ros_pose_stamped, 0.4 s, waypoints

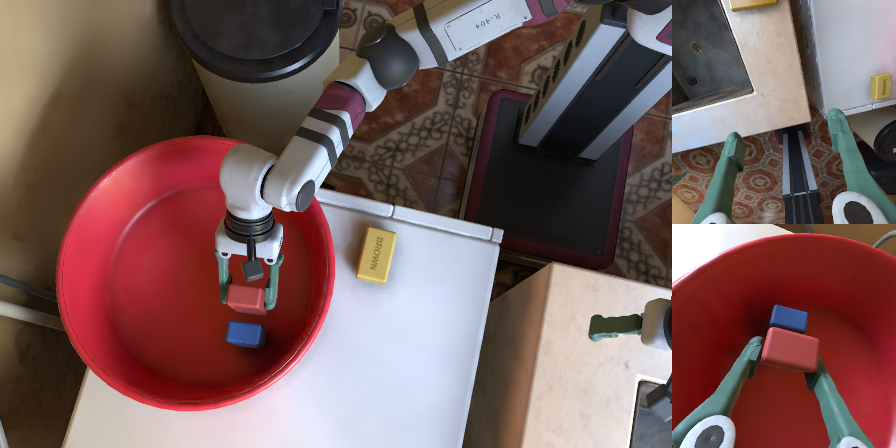R 556 -561 96, 64 6 -77, 9 -100 0, 49. L 523 -64 308, 0 0 -100, 0 -100 0, 100. Camera 675 -393 1147, -23 -6 -97, -24 97 -1
right_pose: {position: {x: 0.5560, y: -0.5607, z: 0.0964}, orientation: {x: -0.939, y: -0.044, z: -0.341, w: 0.017}}
right_gripper: {position: 0.0489}
left_pose: {position: {x: 0.5233, y: -0.0641, z: 0.3078}, orientation: {x: -1.000, y: 0.000, z: 0.000, w: 0.000}}
left_gripper: {position: 0.1000}

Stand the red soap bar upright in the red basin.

right_pose: {position: {x: 0.5617, y: -0.5595, z: 0.0764}, orientation: {x: -0.939, y: -0.044, z: -0.342, w: 0.018}}
right_gripper: {position: 0.0378}
left_pose: {position: {x: 0.5224, y: -0.0632, z: 0.3084}, orientation: {x: -1.000, y: 0.000, z: 0.000, w: 0.000}}
